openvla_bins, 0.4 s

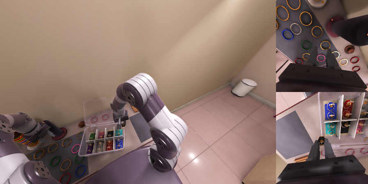R -111 231 681, 2 71 71, -97 20 -17, 19. L -574 298 594, 0 72 69, 32 -66 68, 30. Base. Camera 1618, 0 -72 -70

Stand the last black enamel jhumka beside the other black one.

64 133 122 127 139 138 1 128 128 128 128 128 128 83 128 128 128
